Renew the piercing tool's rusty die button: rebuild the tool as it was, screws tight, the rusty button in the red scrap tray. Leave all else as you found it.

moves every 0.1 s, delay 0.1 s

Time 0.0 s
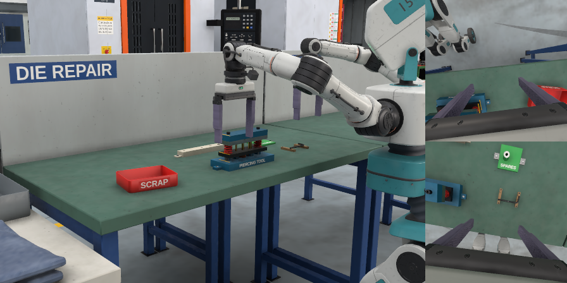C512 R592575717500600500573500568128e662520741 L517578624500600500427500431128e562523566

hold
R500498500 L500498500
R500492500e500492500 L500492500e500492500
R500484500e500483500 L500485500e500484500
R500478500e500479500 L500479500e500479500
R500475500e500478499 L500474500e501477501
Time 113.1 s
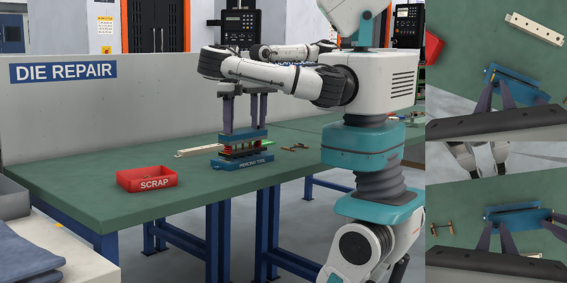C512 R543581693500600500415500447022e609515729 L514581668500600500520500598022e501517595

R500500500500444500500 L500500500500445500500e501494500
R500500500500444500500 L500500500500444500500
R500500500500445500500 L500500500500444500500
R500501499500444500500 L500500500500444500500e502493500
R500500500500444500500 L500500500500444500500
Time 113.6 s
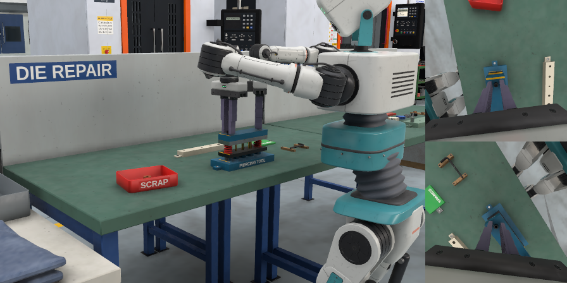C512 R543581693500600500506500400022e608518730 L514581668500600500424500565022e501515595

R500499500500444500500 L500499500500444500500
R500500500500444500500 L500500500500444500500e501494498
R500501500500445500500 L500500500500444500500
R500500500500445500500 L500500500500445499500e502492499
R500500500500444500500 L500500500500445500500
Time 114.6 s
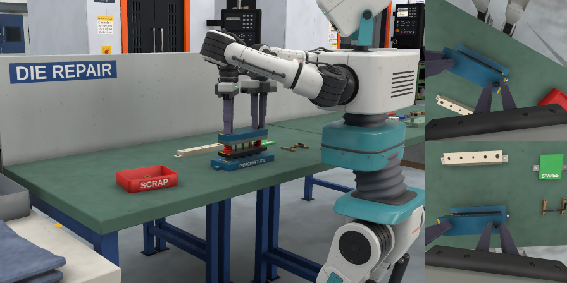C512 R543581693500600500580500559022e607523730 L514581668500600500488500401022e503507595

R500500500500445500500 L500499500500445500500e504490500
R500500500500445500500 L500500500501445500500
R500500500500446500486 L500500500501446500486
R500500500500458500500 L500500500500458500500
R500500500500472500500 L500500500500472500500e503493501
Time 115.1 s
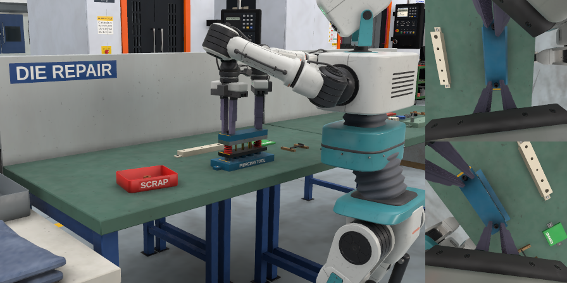C512 R543581693500600500491500600022e607525730 L514581668500600500579500438022e505502594

R500500500500486500500 L500500500500486500500
L500500500500496500500
R500500500
R500500500500500500500
R500500500500500500496 L500500500500500500504
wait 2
R500500500500524500500 L500499500500524500500
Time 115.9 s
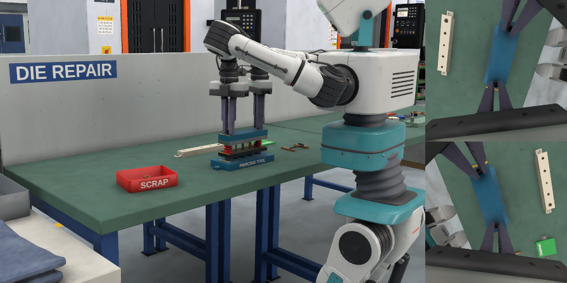C512 R543581693500600500472500596011e607525730 L514581668500600500589500454012e506501595

R500500500500548500500 L500499500500548500500
R500500500500555500500e501494500 L500499500500555500500e497508499
R500500500500555500500 L500499500500556500500
R500500500500556500500 L500499500500556500500
R500500500500556500500 L499499501500556500500e497507500
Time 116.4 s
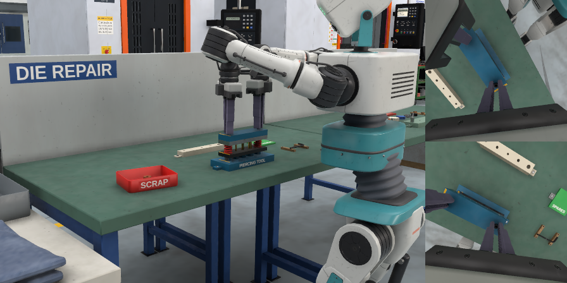C512 R543581693500600500558500582011e607523730 L514581668500600500519500402012e504505594

R500500500500556500500 L499499501500556500500
R500500500500556500500 L499499501500555500500e498506500
R500500500500555500500 L500499501500555500500
R500500500500555500500 L500499501501556500500
R500500500500556500500 L500499501501556500500e498505499
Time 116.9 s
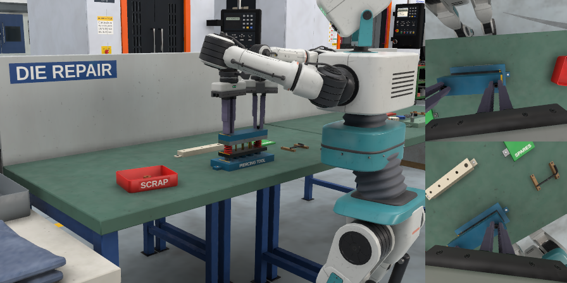C512 R542581693500600500599500489011e608521730 L514581668500600499423500436012e503509594

R500500500500556500500 L500499501500556500500
R500500500500556500500 L500499501500556500500
R500500500500556500500 L500499501501556500500e499505500
R500500500500556500500 L500499501501555500500
R500500500500556500500 L500499501501555500500
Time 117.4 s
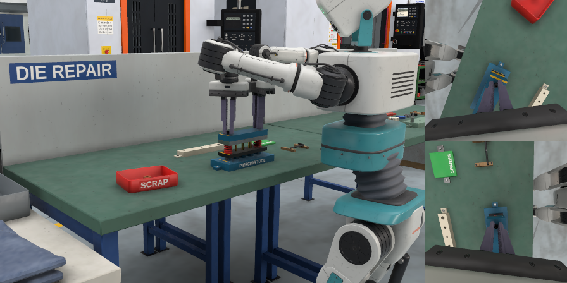C512 R542581693500600500537500407011e608519730 L514581668500600500407500537012e502513595

R500500500500556500500 L500499501500556500500e499504500
R500500500500555500500 L500499501500556500500
R500500500500555500500e502490499 L501499501500556500500
R500500500500556500500 L501499501501556500500
R500500500500556500500 L501499501501556500500e499503499
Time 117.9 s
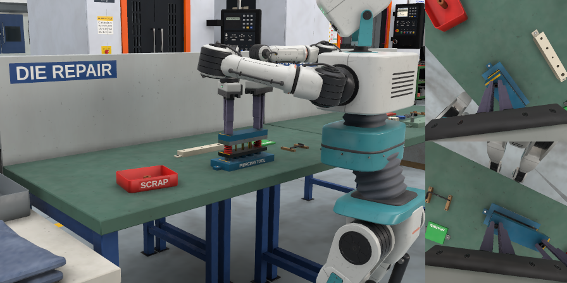C512 R542581693500600500436500423011e608516729 L514581668500600499488501599012e501516595

R500500500500556500500 L501499501500556500500
R500500500500556500500 L501499501500556500500
R500500500500556500500 L500499501500556499500e499505499
R500500500500556500500 L500499500500556499500
R500500500500553500511 L500499500500553500510e500501500
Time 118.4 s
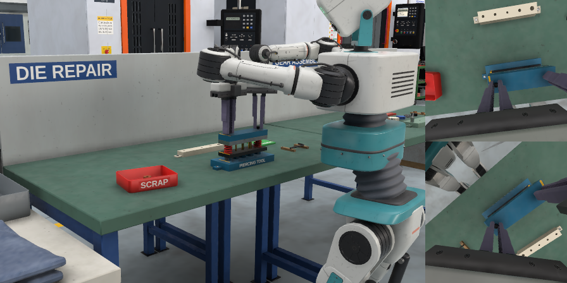C512 R543581693500600500402500520011e609512729 L514581668500600500582500557012e500519595

R500500500500541500500 L500499500500542500500
R500500500500528500500 L500499500500528500500
R500500500500515500500 L500499500501514500500
hold
hold
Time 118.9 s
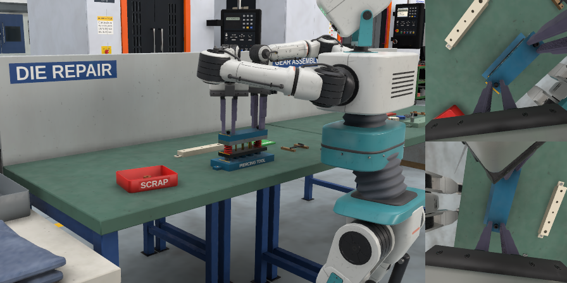C512 R543581693500600500428500570022e609510728 L514581668500600501600500504022e500520595

hold
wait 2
R500500500500476500500 L500500500499476500500
R500500500500452500500 L500500500500452500500e501495501
R500500500500445500500 L500500500500445500500
R500500500500444500500 L500500500500445500500
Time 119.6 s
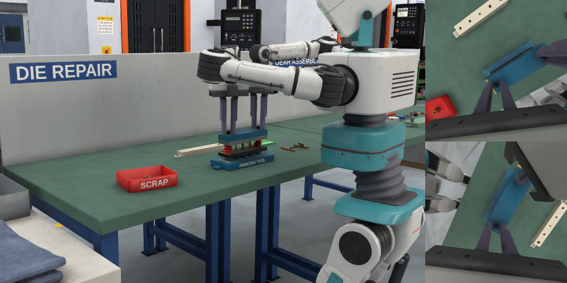C512 R543581693500600500408500540022e609511729 L514581668500600500592500539022e500519595

R500500500500444500500 L500500500500444500500e501495500
R500500500500444500500 L500500500500444500500
R500500500500444500500 L500500500500444500500
R500500500500445500500 L500500500500444500500e501494500
R500500499500445501500 L500500500500445500500
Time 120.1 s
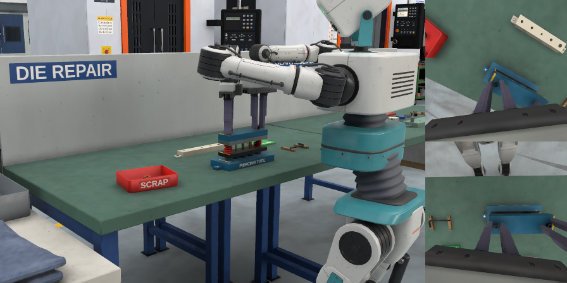C512 R543581693500600500421500438022e608516729 L514581668500600500509500600022e501517595

R500500500500444501500 L500500500500445500500e502492500
R500500500500444500500 L500500500500444500500
R500500500500444500500 L500499500500444500500
R500500500500444500500 L500500500500444500500
R500500500500444500500 L500500500500444500500e502492500
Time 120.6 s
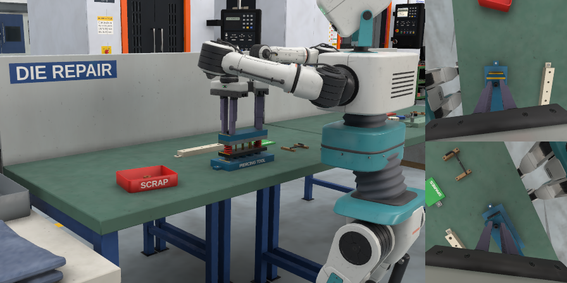C512 R543581693500600500517500401022e608519730 L514581668500600500417500556022e501514594

R500500500500444500500 L500500500500444499500
R500500500500445500500 L500500500500444499500
R500500500500445500500 L500500500500445500500e502493500
R500500500500444500500 L500500500500445500500
R500500500500444500500 L501500500500444500500
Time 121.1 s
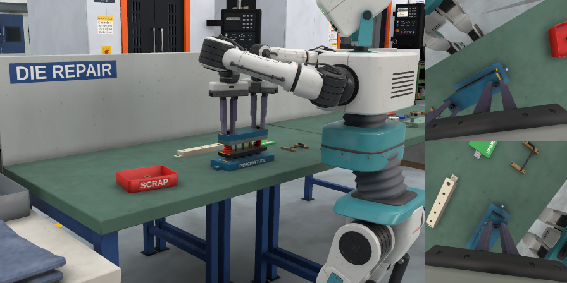C512 R543581693500600500594500467022e608522730 L514581668500600500411500454022e502510594

R500500500500444500500 L500500500500444500500e503491501
R500500500500444500500 L500500500500444500500
R500500500500444500500 L500499500500444500500
R500500500500444500500 L500500500500445500500e503492500
R500500500500444500500 L500500500500444500500
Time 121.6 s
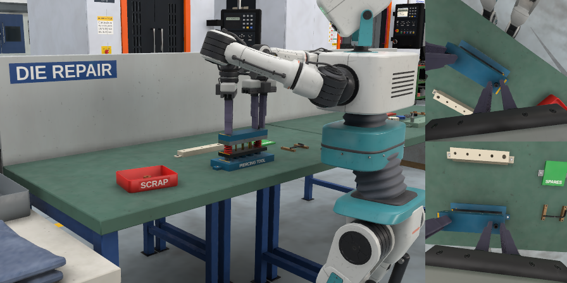C512 R543581693500600500574500568022e607524730 L514581668500600500498500400022e504507595

R500500500500445500500 L500500500500444500500
R500500500500447500485 L500500500501447500486e504490500
R500501500500458500500 L500500500501458500500
R500500500501472500500 L500499500500472500500
R500500500501486500500 L500500500500486500500
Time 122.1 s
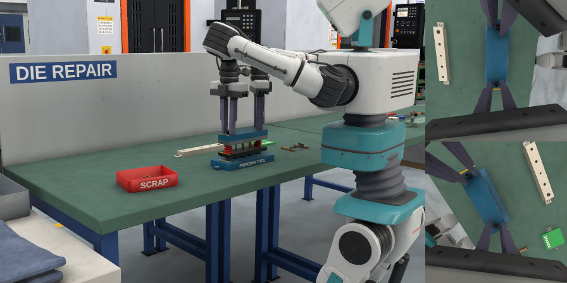C512 R543581693500600500485501599022e607525730 L514581668500600500582500443022e506502595

hold
hold
R500500500500500500500 L500500500500500500496
hold
R500500500500500500504
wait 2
R500500500500524500500 L500500500500524500500
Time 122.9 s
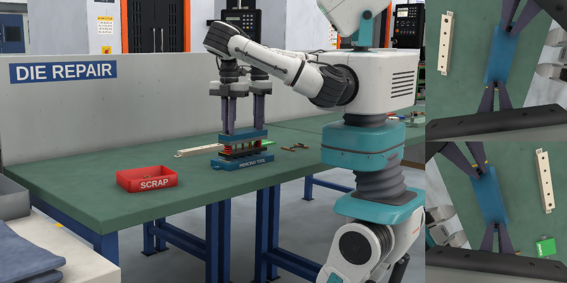C512 R543581693501600500472500596012e607525730 L514581668500600500589500454012e506501595

R500500500500548500500e502495501 L500500500500548500500e497507499
R500500500500555500500 L500500500500555500500
R500500500500555500500 L500500500500556500500
R500500500500556500500 L500500500500556500500e497508500
R500500500500556500500 L500500501500556500500
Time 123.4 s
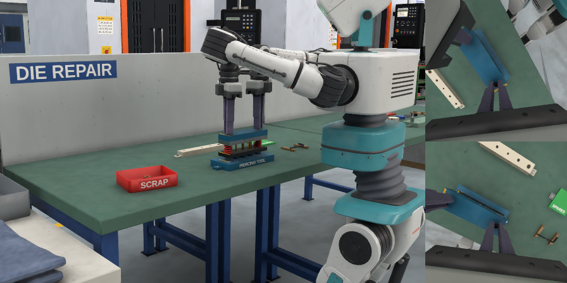C512 R543581693501600500558500582012e607523730 L514581668500600500519500402012e504505594

R500500500500556500500 L500500501500556500500
R500500500500556500500 L500500501500555500500e498506500
R500500500500556500500 L500500501500555500500
R500500500500556500500 L500500501500556500500
R500500500500555500500 L500500501500556500500e498506500
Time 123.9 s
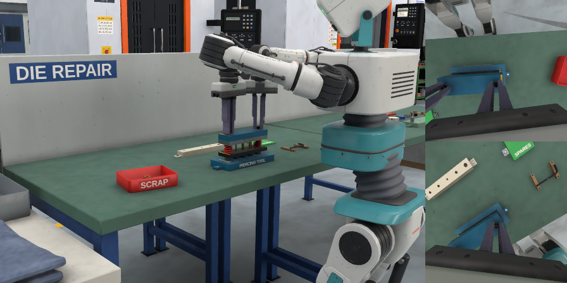C512 R543581693500600499599500488012e607522730 L514581668500600500423500436012e503509594

R500500500500555500500 L500500501500556500500
R500500500500556500500 L500500501501556500500e499504500
R500500500500556500500 L500500501501556500500
R500500500500556500500 L500500501500556500500
R500500500500556500500e501492499 L500500501500555500500e499505501
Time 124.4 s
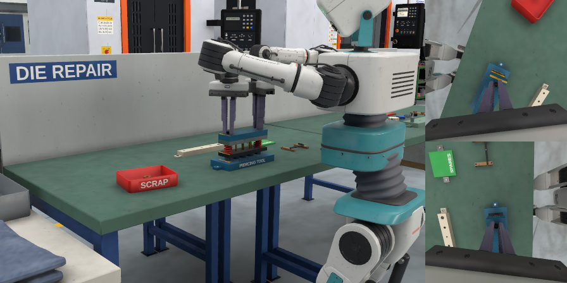C512 R542581693500600500537500407012e608520730 L514581668500600500407500537012e502513594

R500500500500556500500 L500500501500555500500
R500500500500556500500 L500500501500556500500
R500500500500555500500 L500500501501556500500e499504500
R500500500500555500500 L500500501501556500500
R500500500500556500500 L500500501500556500500
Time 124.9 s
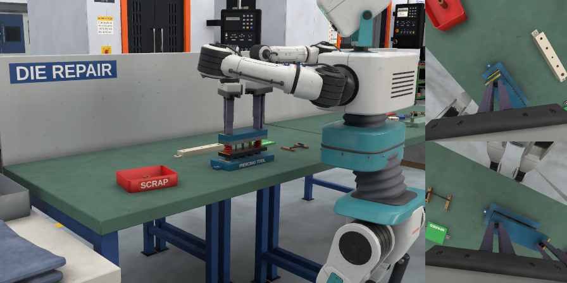C512 R542581693499600500436500423012e608517730 L514581668500600500488500599012e501516595

R500500500500556500500 L500500501500556500500e499504500
R500500500500556500500 L500500501500556500500
R500500500500556500500 L500500501500556500500
R500500500500556500500 L500500500500556500500e499504498
R500500500500553500510 L500500500500553500510
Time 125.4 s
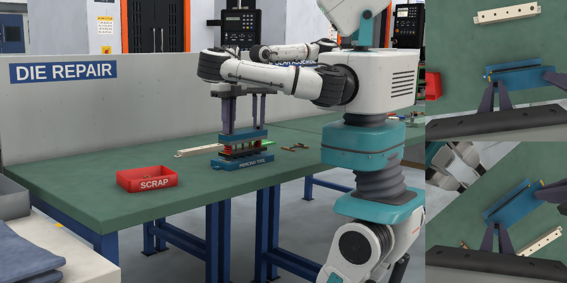C512 R543581693500600501402500520012e609513729 L514581668500600500582501557012e500519595

R500500500500542500500 L500500500500541500500
R500500500500528500500 L500500500500528500500
R500500500500514500500 L500500500500515500500
hold
hold
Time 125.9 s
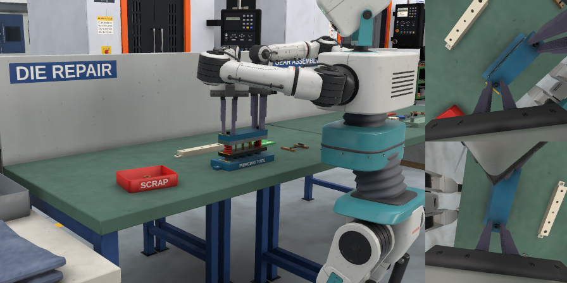C512 R543581693500600501428500570022e609511728 L514581668499600500600501504022e500521595

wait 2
R500500500500476500500 L500500500500476499500e501494499
R500500500500452500500 L500500500500452499500
R500500500500445500500 L500499500500445500500
R500500500500445500500 L500500500500444500500
R500500500500444500500 L500500500500444500500e501494500
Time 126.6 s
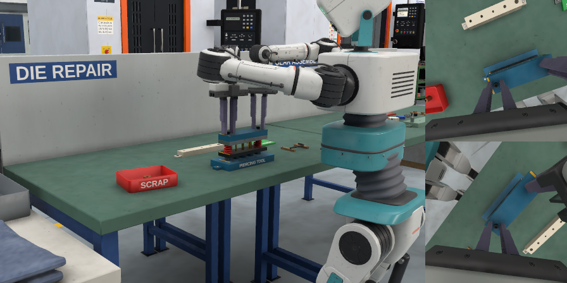C512 R542581693500600500402500519022e608513729 L514581668500600500582500557022e500519595

R500500500500444500500 L500500500500444500500
R500500500500444500500 L500500500500444500500
R500500500500444500500 L500501500500444500500e501495500
R500500500500445500500 L500500500500445500500
R500500500500445500500 L501499500500445500500e502492501
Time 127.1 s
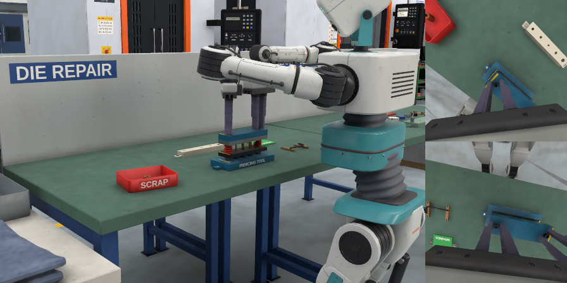C512 R542581693500600500436500423022e608517730 L514582668500600500488500599022e501517594

R500500500500444500500 L500500500500444500500
R500500500500444500500 L500500501500444500500
R500500500500444500500 L500500500500444499500e502493502
R500500500500444500500 L500500500500444499500
R500500500500444500500 L500500500500444500500
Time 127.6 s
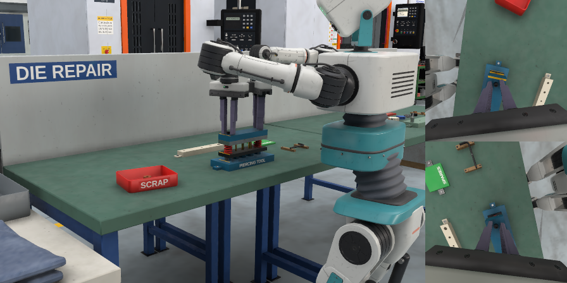C512 R543581693500600500537500407022e608520730 L514582668500600500407500537022e502513594

R500500500500444500500 L500500500500444500500
R500500500500445500500 L500500500500445500500e502492500
R500500500500445500500 L500500499500445500500
R500500500500444500500 L500499500500444500500
R500500500500444500500 L500500500500444499500e503492500
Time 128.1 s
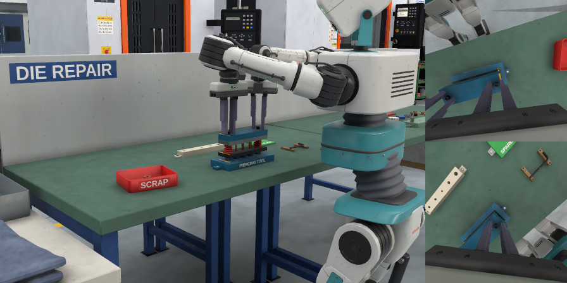C512 R543581693500600500599500488022e608522730 L514582668500600500423500436022e502510594

R500500500500444500500 L500500500500444499500
R500500500500444500500e499498499 L500499500500444500500
R500500500501444500500 L500500500500444500500
R500500500501444500500 L500500500500445500500e503491500
R500500500500444500500 L500500500500445500500
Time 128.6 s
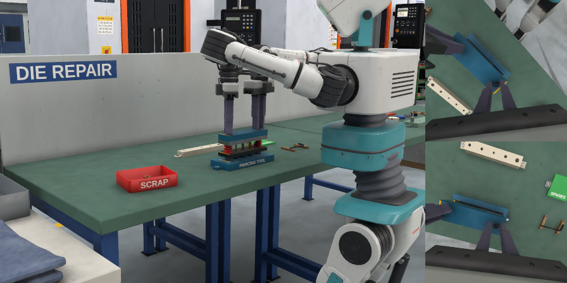C512 R543581693500600500558500582022e607523730 L514581668500600500520500402022e504506594

R500500500500447500485 L500500500500446500486
R500500500500459500500 L500500501500458500500e503493500
R500500500500472500500 L500500500500472500500
R500500500500486500500 L500500500500486500500
R500500500500496500500
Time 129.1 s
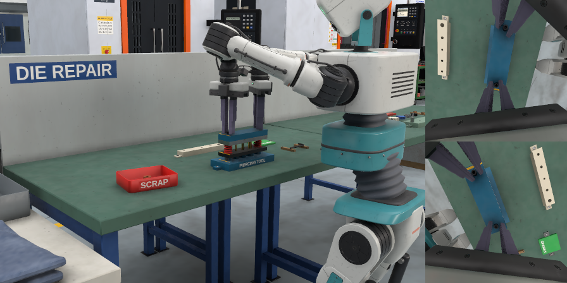C512 R543581693500600500476500597014e607524730 L514581668500600500587500451012e505502595

hold
L500501500500500500496
hold
R500500500500500500504
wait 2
R500500500500524500500 L500501500500524500500
R500500500500548500500 L500501500500548500500e497507498
R500500500500555500500 L500501500500555500500
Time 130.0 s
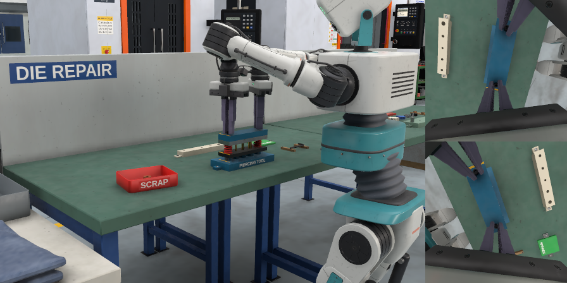C512 R543581693500600500487500599011e607524730 L514581668500600500581500441011e505503595

R500500500500555499500 L499501500500556500500
R500500500500556499500 L499501500500557500500e497508499
R500500500500556500500 L499501501500556500500
R500500500500555500500 L499501501500556500500
R500500500500556500500 L499501501500557500500e497508500
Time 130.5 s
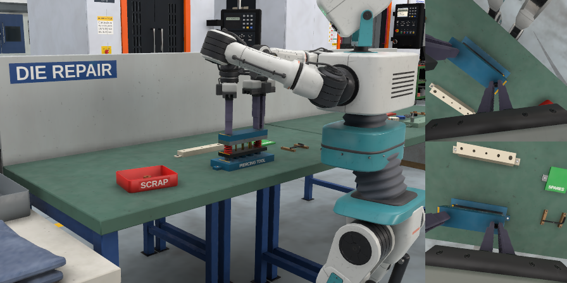C512 R543581693500600500581500559011e607523730 L514581668500600500488500401011e503507594

R500500500500556500500 L499501501500556500500
R500500500500556500500 L499501501501556500500e498506499
R500500500500556500500 L500501501501556500500
R500500500500556500500 L500501501500556500500
R500500500500555500500 L500501501500557500500e499505501
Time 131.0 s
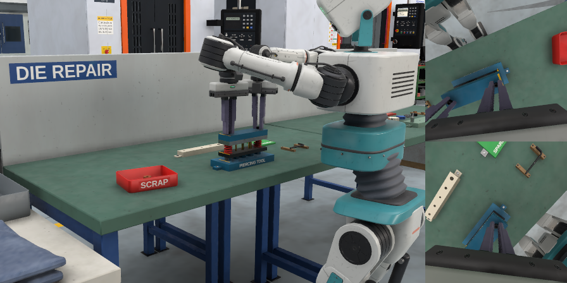C512 R542581693500600500590500457011e607521730 L514581668500600500407500463011e502511594

R500500500500555500500 L500500501500557500500
R500500500500556500500 L500500501501556500500
R500500500500556500500 L500501501501556500500e499504500
R500500500500556500500 L500501501500556500500
R500500500500556500500e502493500 L501501501500556500500
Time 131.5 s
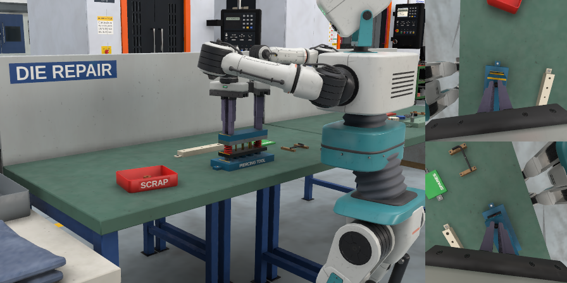C512 R542581693500600500506500400011e608519730 L514582668500600500424500565011e501514594

R500500500500556500500 L501501501500556500500
R500500500500556500500 L501501501500556499500
R500500500500556500500 L501501501500556499500e499505500
R500500500500555500500 L501501501500556500500
R500500500500555500500 L501500501501556500500
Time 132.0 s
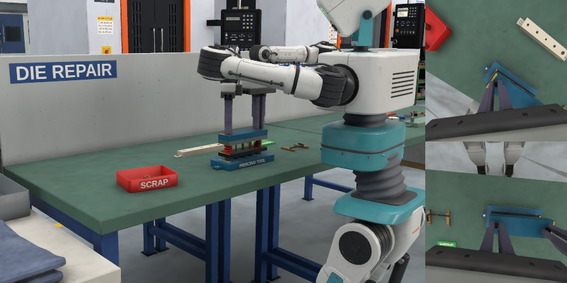C512 R542582693500600500415500448011e608516729 L514582668500600499520501598011e501517595

R500500500500556500500 L501500500500556499500e499504499
R500500500500556500500 L501500500500556499500
R500500500500553500511 L501500500500553500511
R500500500500542500500 L501500500500542500500e500502500
R500500500500528500500e501493498 L500500500500528499500
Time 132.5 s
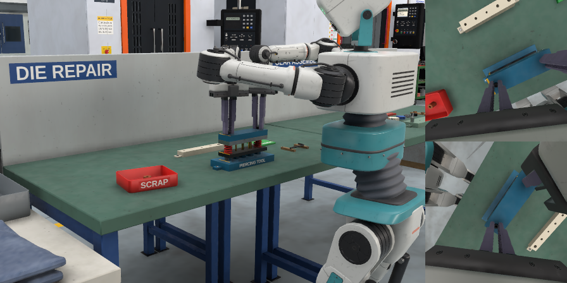C512 R543582693500600500412500548011e609513729 L514582668499600500595501530011e500520595

R500500500500514500500 L500500500500514500500
L500500500500504500500
hold
R500500500500500500500
hold
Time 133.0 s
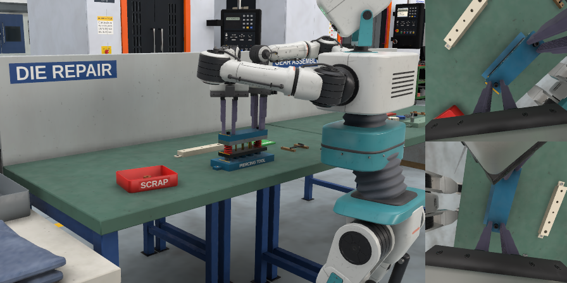C512 R542582693500600500428500570022e609511728 L514582668500600500600500504022e500520595

hold
R500500500500476500500 L500500500500476500500
R500500500500452500500 L500500500500452500500
R500501500500445500500 L500500500500445500500e501494500
R500500500500445500500 L500500500500445500500
R501500500500444500500 L500500500500444500500
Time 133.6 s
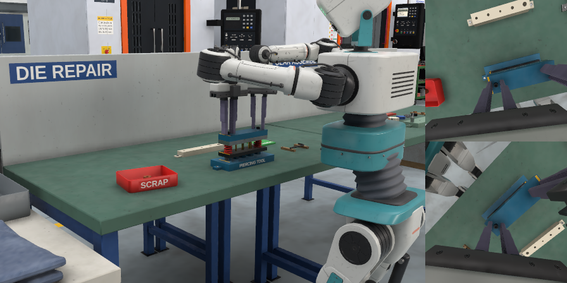C512 R543582693500600500400500509022e609513729 L514582668500600500575500566022e500519595

R500500501500444500500 L499500500500444500500e501494499
R500500500500444500500 L499500500500444500500
R500500499500444500500 L500500500500444500500
R500500500500444501500 L501500500500444500500e501495500
R500500500500444500500 L500500500500444500500
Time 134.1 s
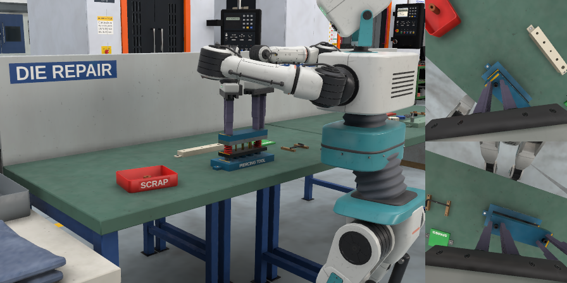C512 R543582693500600500445500417022e608517730 L514582668500600500478500597022e501517595

R500500500500445500500 L500500500500445500500
R499500500500445500500 L500500500500445500500e502492501
R500500500500444500500 L500500500500444500500
R500500500500444500500 L500500500500444500500
R500501500500444500500 L500500500500444499500e501496500
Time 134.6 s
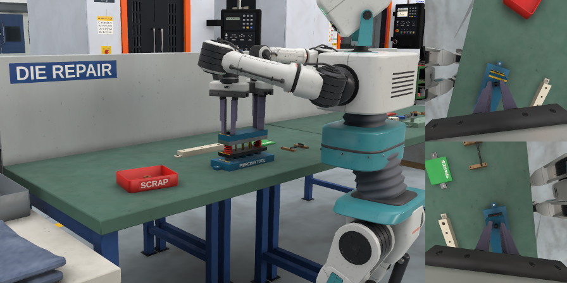C512 R543582693500600500547500412022e608520730 L514582669500600500404500527022e502513594

R500500500500444500500 L500500500500444499500
R500500500500444500500 L500500500500444500500e502492500
R500500500500444500500 L500500500500444500500
R500500500500444500500 L500500500500445500500
R500500500500445500500 L500500499500445500500e503492500
